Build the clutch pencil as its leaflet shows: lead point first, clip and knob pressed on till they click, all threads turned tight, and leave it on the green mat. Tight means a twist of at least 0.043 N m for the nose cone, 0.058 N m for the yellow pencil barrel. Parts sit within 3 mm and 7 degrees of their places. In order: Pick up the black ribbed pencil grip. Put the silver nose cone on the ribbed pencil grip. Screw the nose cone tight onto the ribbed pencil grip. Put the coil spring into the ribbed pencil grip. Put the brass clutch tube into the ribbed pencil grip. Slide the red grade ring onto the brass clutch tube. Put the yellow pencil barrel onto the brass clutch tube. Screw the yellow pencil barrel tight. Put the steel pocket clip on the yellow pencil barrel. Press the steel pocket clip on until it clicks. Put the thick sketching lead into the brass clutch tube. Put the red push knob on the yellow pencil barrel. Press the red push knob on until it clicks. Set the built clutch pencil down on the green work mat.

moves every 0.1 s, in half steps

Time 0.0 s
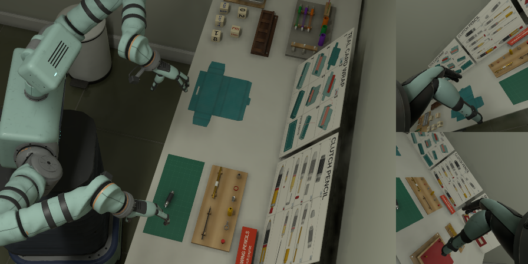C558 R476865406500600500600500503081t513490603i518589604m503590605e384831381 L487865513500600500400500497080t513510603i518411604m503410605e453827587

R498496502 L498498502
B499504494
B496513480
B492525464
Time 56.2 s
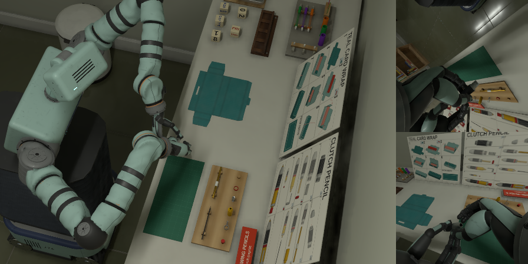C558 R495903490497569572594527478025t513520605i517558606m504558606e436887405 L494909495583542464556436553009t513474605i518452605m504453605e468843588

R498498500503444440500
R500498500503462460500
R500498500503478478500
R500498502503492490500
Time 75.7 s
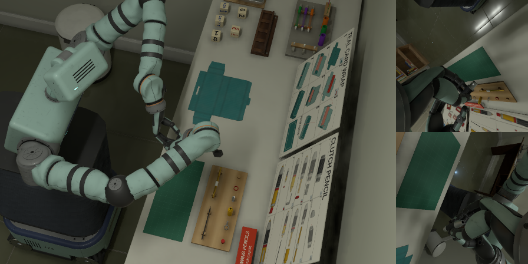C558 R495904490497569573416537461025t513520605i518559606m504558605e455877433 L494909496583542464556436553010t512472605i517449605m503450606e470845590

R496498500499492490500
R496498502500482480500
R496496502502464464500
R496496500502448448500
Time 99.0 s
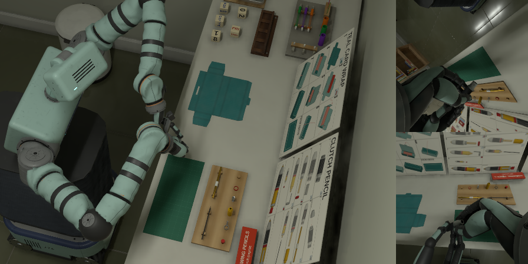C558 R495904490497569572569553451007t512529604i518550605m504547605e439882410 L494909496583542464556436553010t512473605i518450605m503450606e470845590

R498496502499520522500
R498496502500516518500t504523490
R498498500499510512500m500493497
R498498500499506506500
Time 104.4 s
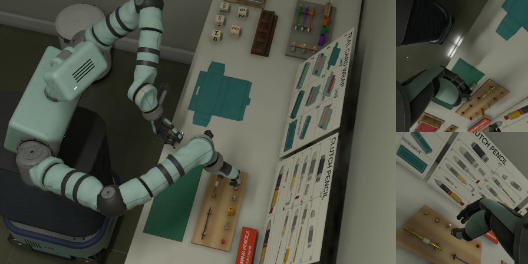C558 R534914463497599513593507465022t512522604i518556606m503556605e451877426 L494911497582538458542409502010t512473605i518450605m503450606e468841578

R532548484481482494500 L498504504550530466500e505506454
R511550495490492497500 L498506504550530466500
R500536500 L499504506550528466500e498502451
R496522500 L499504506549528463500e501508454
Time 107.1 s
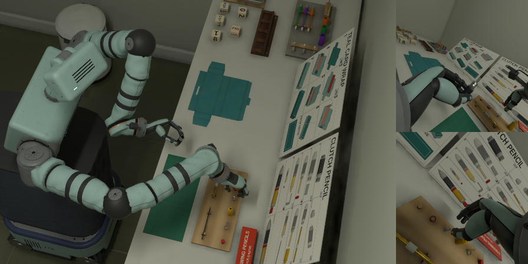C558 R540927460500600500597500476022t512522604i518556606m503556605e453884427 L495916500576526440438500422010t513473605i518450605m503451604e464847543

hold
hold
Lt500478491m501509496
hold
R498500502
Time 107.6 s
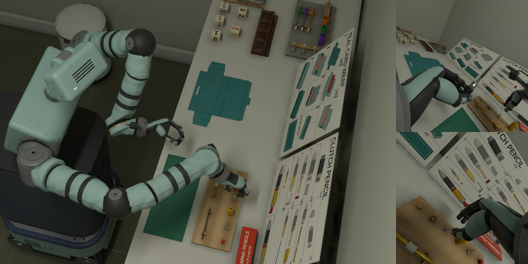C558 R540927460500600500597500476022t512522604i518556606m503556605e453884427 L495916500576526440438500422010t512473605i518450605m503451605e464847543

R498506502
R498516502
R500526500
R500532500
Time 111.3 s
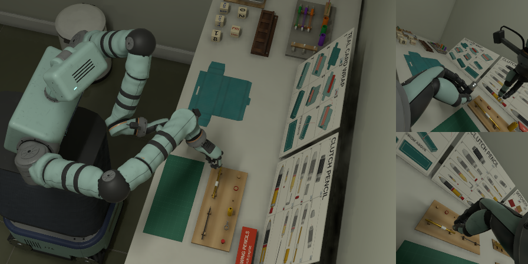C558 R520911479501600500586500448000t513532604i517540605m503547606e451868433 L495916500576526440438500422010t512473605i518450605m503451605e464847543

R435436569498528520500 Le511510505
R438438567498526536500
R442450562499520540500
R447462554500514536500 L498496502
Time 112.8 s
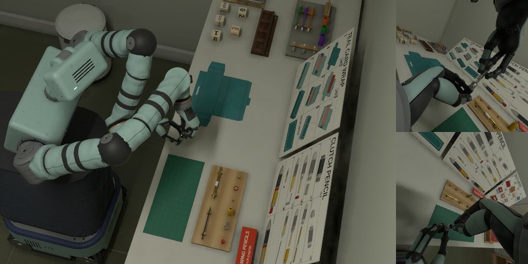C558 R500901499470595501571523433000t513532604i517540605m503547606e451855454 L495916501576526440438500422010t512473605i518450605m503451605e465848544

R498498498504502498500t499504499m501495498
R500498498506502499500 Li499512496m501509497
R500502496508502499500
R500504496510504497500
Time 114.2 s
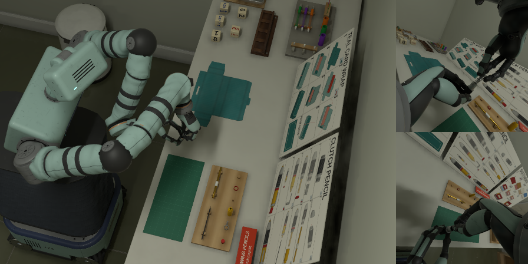C558 R500903498471595508570527433000t512531605i517540605m504547606e452858450 L495916501576526440438500422010t511473605i517450605m503450606e465848544

R494496501498500496500
R494496501
R494496501498500498500
hold
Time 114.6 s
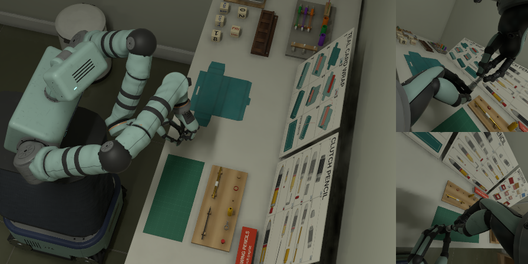C558 R500903498474596507570524433000t512531605i517540605m504547606e451857450 L495916501576526440438500422010t511473605i517450605m503450606e465848544

hold
hold
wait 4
R500500502496498502500
R500502504492498503500
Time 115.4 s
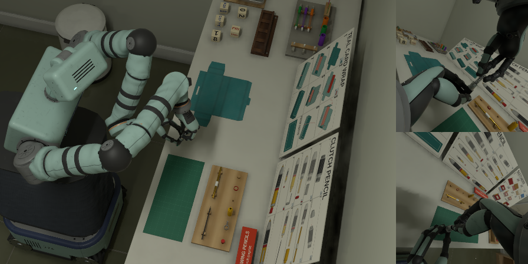C558 R500903498473596506570524433000t512531605i517540605m504547606e451857450 L495916500576526440438500422010t511473605i517450605m503450606e465848544

R498508504
R496510504
R494510501
R494508501
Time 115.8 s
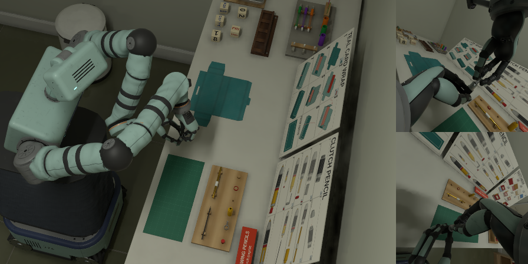C558 R499906499472596503570523433000t512531605i517540605m504547606e452858451 L495916501576526440438500422010t511473605i517450605m503450606e465848544

hold
R498498502
hold
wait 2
Rt501505498
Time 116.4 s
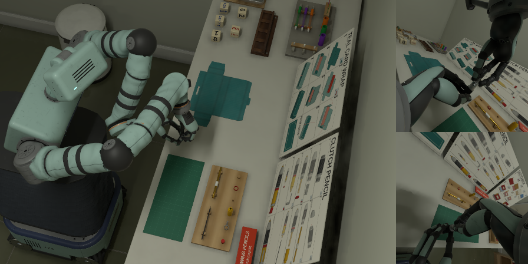C558 R499907499472596503570523433000t512531605i517540605m504547606e452858451 L495916501576526440438500422010t511473605i517450605m503450606e465848544

hold
hold
Rt500503500m500498499
Rt499500500m500500501
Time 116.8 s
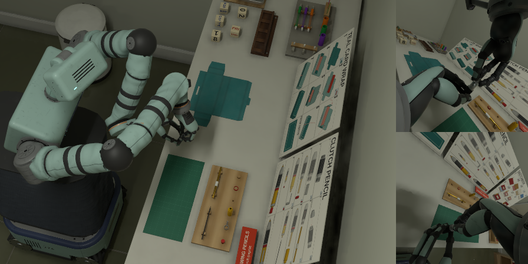C558 R499907499472596503570523433000t513531604i517540605m504547606e452858451 L495916501576526440438500422010t511473605i517450605m503450606e465848544

Rt500499500i500501500m500501500
Rt500498500i500502501m500502500
Rt500498500i500504501m500502499
Rt500497500i500506501m500503499
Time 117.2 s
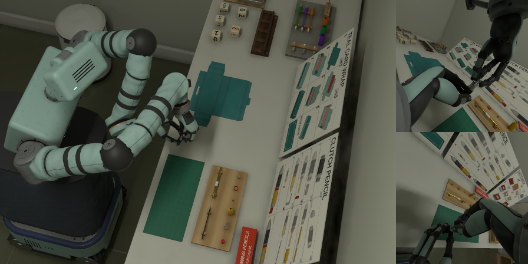C558 R499907499472596503570523433003t512529605i517540605m504550607e452858451 L495916501576526440438500422010t511473605i517450605m503450606e465848544

Rt500492500i500516501m500507499
Ri500521499m500507499
Rt500495500i500520498
Ri501508499m500502500
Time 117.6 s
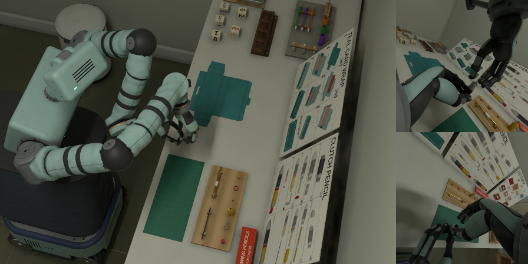C558 R499907499472596503570523433022t512522605i517557604m503556605e452858451 L495916501576526440438500422010t511473605i517450605m503450606e465848544

Ri501500501
Ri500496501
R498494500
R500488500i500498500
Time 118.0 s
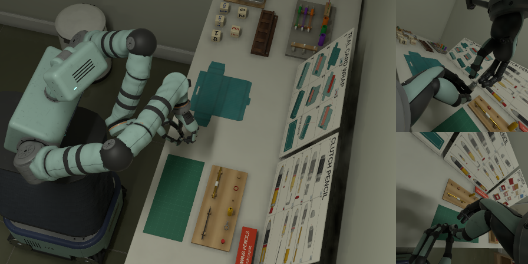C558 R499906499472596503570523433022t512522605i517557605m503557606e452858451 L495916501576526440438500422010t511473605i517450605m503450606e465848544

R502480498
R504472496
R504470496
R502476496
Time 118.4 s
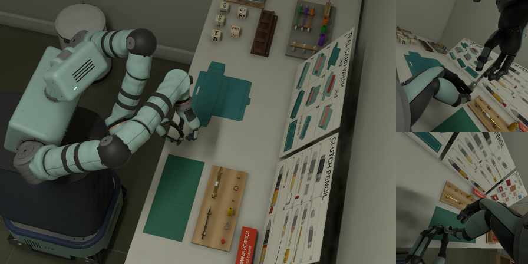C558 R501901498472596504570523433022t512522605i518556605m503557606e451855453 L495916501576526440438500422010t511473605i517450605m503450606e465848544

R500486498
hold
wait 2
Rt500497501i499505502m500497498
Rt500487501i498516502m500486488
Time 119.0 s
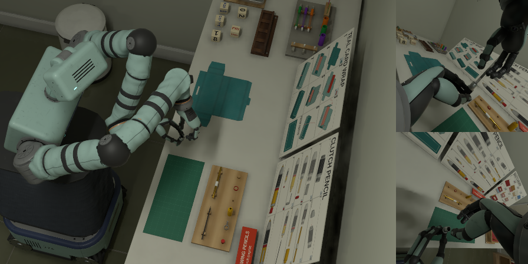C558 R501900498472596503570523433023t512521605i518557606m503556605e450855453 L495916501576526440438500422010t511473605i517450605m503450606e465848544

Rt500476500i496525500m501482474
Rt501472498i496527497m502483466
Rt501478497m501492472
Rm501499485
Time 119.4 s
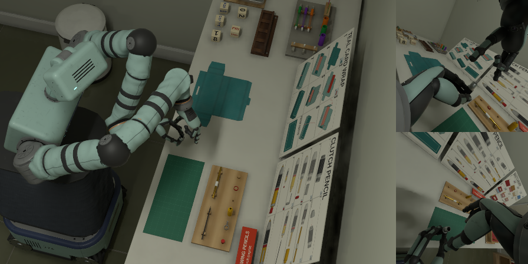C558 R501900498472596503570523433057t513493604i513587604m505536569e450855453 L495916501576526440438500422010t511473605i517450605m503450606e465848544

Rt500495499m500500493 Lt501480492m501510494
Rm500500496
Rm500500496
R500498500t500508502i500498501
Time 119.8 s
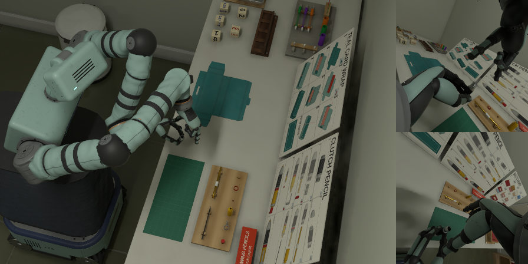C558 R501900498472596503570523433060t513490603i513589604m505536563e450855453 L495916501576526440438500422010t511473605i517450605m503451605e465848544

R503500494499496494500t500511499i499492501
R507506489498494486500t500511495i500489496
R517514478499490474500t500512488i500488491
R526524465498484464500t500510487i500489486
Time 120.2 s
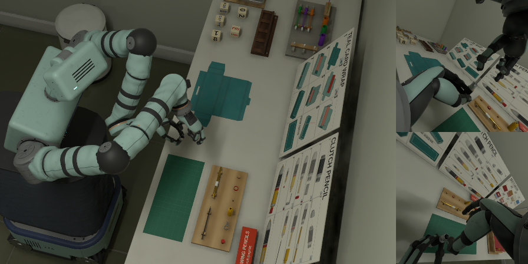C558 R504902495483599501576514436041t513503600i513576601m505536562e450856448 L495916501576526440438500422010t511473605i517450605m503451604e465848544

R540534452500476470500t500511491i500490490e504546432 Lm501509496
R551542442500468480500t501511496i501490495e504560428
R565552431501462490500t501510499i501490499
R569558428500460496500t501509499i501491500
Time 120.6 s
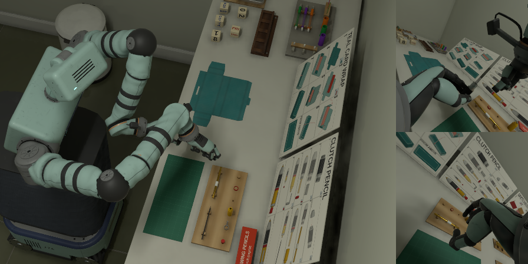C558 R518914481499600500591501459019t514517591i514562592m505536562e450867433 L495916500576526440438500422010t511473605i517450605m504451605e465848544

R560558437500464498500t500501499i500499499m500500499
R546558451500472498500t499496500i500498500m500500501
R526558471500484498500t500501500i500497500m500500501
R507554491t500501500m500500501
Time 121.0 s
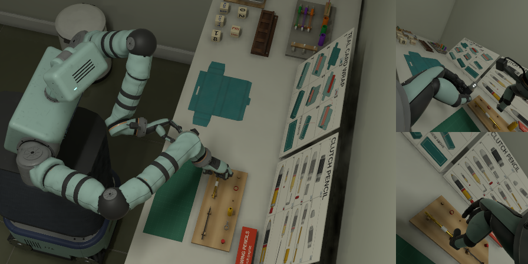C558 R527927471500600500597500475017t514518591i514558592m505536563e450879425 L495916500576526440438500422010t511473605i517450605m504451605e465848544

R500538500500498500500t501504500
R500522502t500504500
R498510502t500502499i500498499m500500499
Rt500501500i500499500m500500499
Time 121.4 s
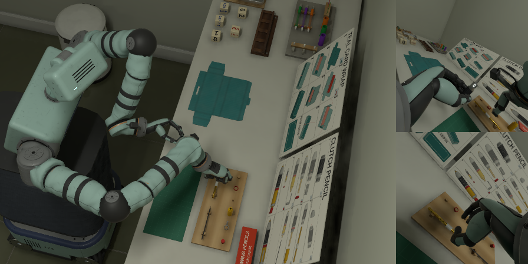C558 R527932471500600500597500476012t514522590i514556591m505536562e451882424 L495916500576526440438500422010t511473605i517450605m504451605e464848544

Ri500499500
Rt500501500i500498500m500500499
Ri500499500m500500501 Lt502479493m500509496
Ri500501500
Ri500501500
hold
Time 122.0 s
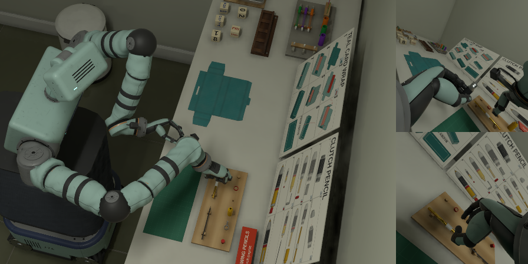C558 R527932471500600500597500476011t514523590i514556592m505536562e451882424 L495916500576526440438500422010t511473605i517450605m503451605e465848544

hold
R498502502
R500510502
R500522502
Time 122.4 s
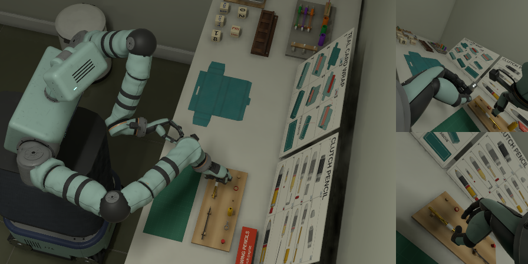C558 R527934472500600500597500476011t514523590i515556591m505536563e451883424 L495916500576526440438500422010t511473605i517450605m503451605e465848544

R498532502
R498532500
R500524500
R498518502
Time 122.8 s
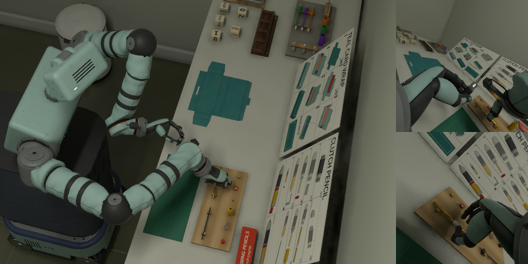C558 R527941471500600500597500476011t514523590i515556591m505536563e452887424 L495916500576526440438500422010t511473605i517450605m503451605e465848544

R498512502
hold
hold
hold
Rt500505500i500495500 Lt503478492
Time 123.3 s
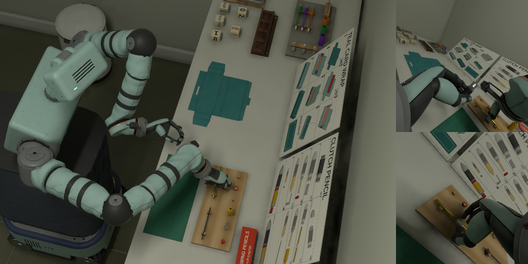C558 R527943471500600500597500476011t514523590i515556591m505536563e452888424 L495916500576526440438500422010t511473605i517450605m503451605e464848544

hold
hold
Ri501495500
Ri501495500
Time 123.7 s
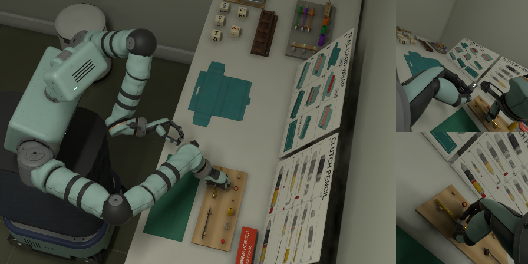C558 R527943471500600500597500476004t514527590i515551592m505536563e452888424 L495916500576526440438500422010t512473605i517450605m503451605e465848544

R498498502t501501500i501495500
Rt500502500i500495500
Rt501501500i499500500
Rt500501499i500498498m500500499
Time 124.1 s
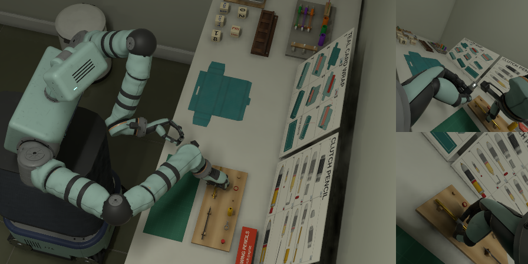C558 R527943471500600500597500476001t514528591i515547592m505536563e452888424 L495916500576526440438500422010t512473605i517450605m503451605e465848544

Rt501502499i501497498m500500497
Rt500503499i501496498
Rm500500497
Ri500497499m500500497
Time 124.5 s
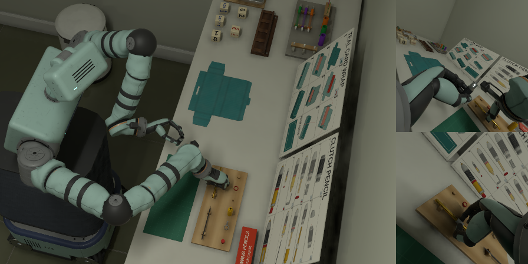C558 R527943471500600500597500476000t515529590i516546591m505536560e452888424 L495916500576526440438500422010t512473605i517450605m503451605e465848544

hold
Rm500500498
Re502494504
Re503470512
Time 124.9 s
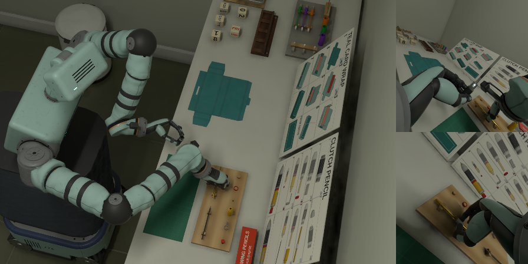C558 R527943472500600500597500476000t514529590i516546592m505536557e452887424 L495916500576526440438500422010t512473605i517450605m503451605e465848544

Rm500501499e504452521
Re503444527 Lt502478492m501508497
Re502446530
Re502446536
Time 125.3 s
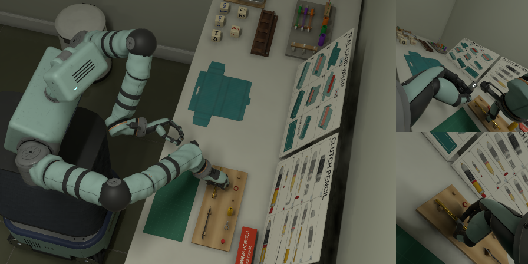C558 R527943472500600500597500476000t514529590i516546592m505537556e452875429 L495916500576526440438500422010t512473605i517450605m503450605e465848544

R498496502e501446542
Re502466532
hold
hold
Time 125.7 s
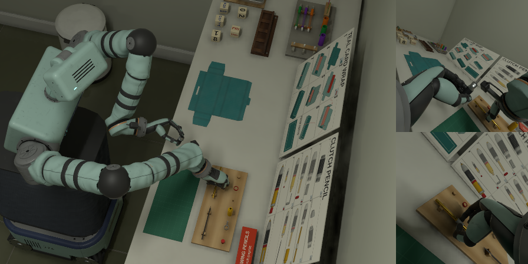C558 R527943472500600500597500476000t514529590i516546592m505537556e451866435 L495916501576526440438500422010t511473605i517450605m503450605e465848544

hold
hold
R498492500
R498484500
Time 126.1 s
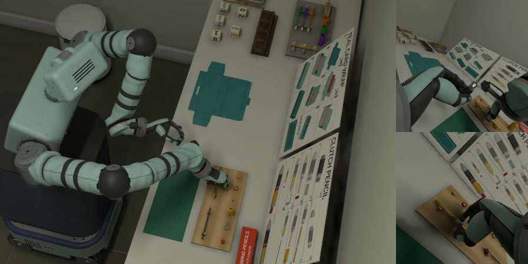C558 R527942471500600500597500476000t514529590i516546592m505537556e451866435 L495916500576526440438500422010t511473605i517450605m503450605e465848544

R498472502
R498462504500504498500
R493454505508518499500
R491452507516532500500
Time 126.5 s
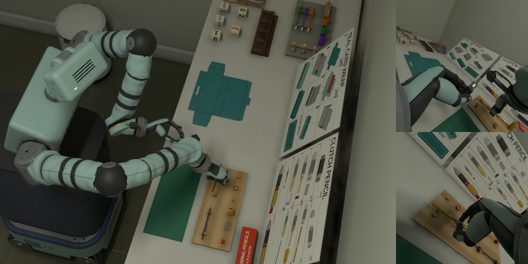C558 R527934472501600505594501467000t514529590i516546592m505537556e449862435 L495916500576526440438500422010t511473605i517450605m503450605e464848544

R489454509524550501500
R485460510530562500500
R482462512532566500500
R482464512534566502500
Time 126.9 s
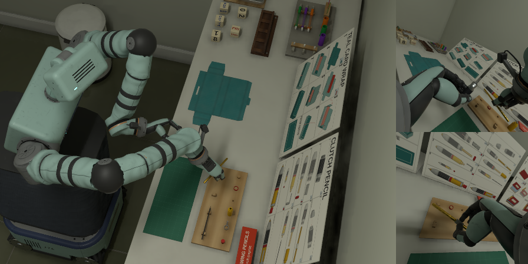C558 R524926475508596526569514429000t514529590i516546592m505537556e447859435 L495916500576526440438500422010t511473605i517450605m503450605e465848544

R482464514536566506500
R484464514535564510500
R484464514538560517500
R482466514542558521500
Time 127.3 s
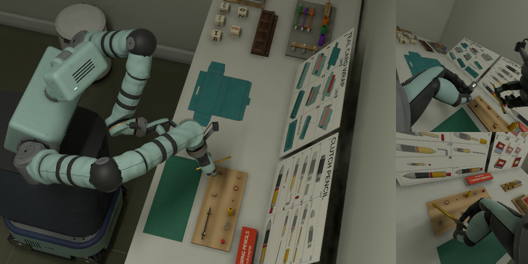C558 R521918479516587547527542413000t514529590i516546592m505537556e447857436 L495916501576526440438500422010t511473605i517450605m503450605e465848544

R484466512542558521500
R484464512542556523500
R482464512543552525500
R482466514547550530500
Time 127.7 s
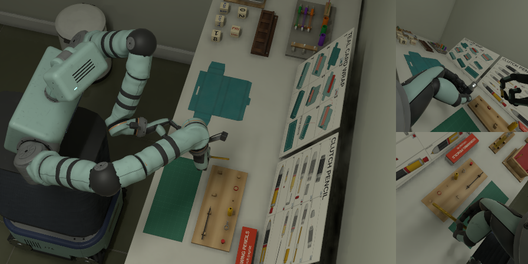C558 R518910482525572565482569430000t514529590i516546592m505537556e446859433 L495916501576526440438500422010t511473605i517450605m503450605e465848544

R484468514548546534500
R484468512550540538500
R484466514550538538500
R484466514552536538500
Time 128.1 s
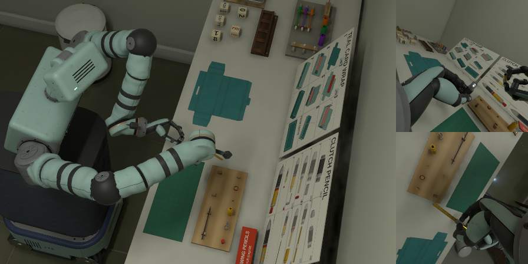C558 R515903485531553579443577471000t514529590i516546592m505537556e447864429 L495916500576526440438500422010t511473605i517450605m503450605e465848544

R484468514551534542500e506532483
R484470514549532546500
R484472514548526550500t500504498i501497499
R486474512548520554500
